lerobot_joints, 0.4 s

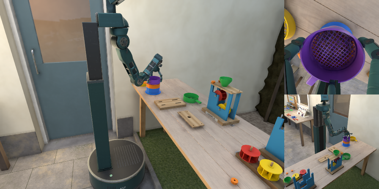R joints -17 18 116 45 -107 135, 423 202 132, 1 12 -99, -6 -99 -12, 125, tips 0 -71 154, 61 35 154, -62 36 154. Torso joints 655. Base. Camera -138 -1206 632, 28 87 -40, 95 -30 1
{"j1.pos": -17.2, "j2.pos": 18.0, "j3.pos": 116.0, "j4.pos": 45.3, "j5.pos": -106.7, "j6.pos": 135.4, "grip.pos": 85, "thumb_x.pos": 0.0, "thumb_y.pos": -70.9, "thumb_z.pos": 153.9, "index_x.pos": 61.4, "index_y.pos": 35.5, "index_z.pos": 153.8, "middle_x.pos": -61.6, "middle_y.pos": 35.6, "middle_z.pos": 153.7, "t1.pos": 655.4, "forward.pos": 0.0, "left.pos": 0.0, "turn_left.pos": 0.0}

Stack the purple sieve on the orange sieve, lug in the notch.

{"j1.pos": -17.2, "j2.pos": 17.1, "j3.pos": 115.0, "j4.pos": 44.9, "j5.pos": -105.4, "j6.pos": 134.0, "grip.pos": 75, "thumb_x.pos": 0.0, "thumb_y.pos": -58.2, "thumb_z.pos": 155.3, "index_x.pos": 45.4, "index_y.pos": 19.5, "index_z.pos": 155.8, "middle_x.pos": -45.6, "middle_y.pos": 19.6, "middle_z.pos": 155.7, "t1.pos": 655.4, "forward.pos": 0.0, "left.pos": 0.0, "turn_left.pos": 0.0}
